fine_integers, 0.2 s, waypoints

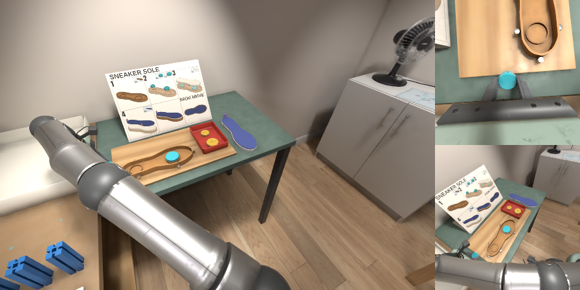R 650 278 25, 0 -41 -91, -100 0 0, 38. Camera 8 113 572, 67 -33 -66, -44 -90 0
65001,27789,2514,19919,-19862,4229,3811

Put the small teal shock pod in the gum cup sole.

65053,26981,4715,19926,-19872,4223,2840
